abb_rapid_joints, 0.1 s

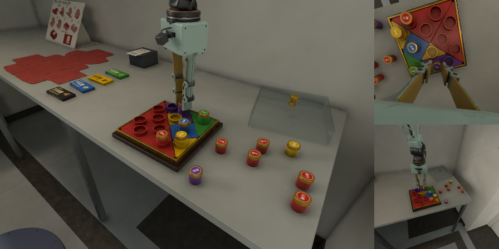R joints 29 43 107 0 30 -8, 687 -359 902, 0 0 -100, 34 94 0, 33. Torso joints 155. Base. Camera 203 -745 1236, 65 50 -57, 61 -79 1
MoveAbsJ [28.6,43.1,107.1,-0.2,29.8,-8.4], vmax, fine, tool0;
g_MoveTo 32.7;
Set_torso [154.7];
Set_base [0.0,0.0,0.0];

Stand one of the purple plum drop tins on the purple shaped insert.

MoveAbsJ [28.6,43.6,107.3,-0.3,29.0,-8.4], vmax, fine, tool0;
g_MoveTo 27.1;
Set_base [-0.2,0.0,0.0];
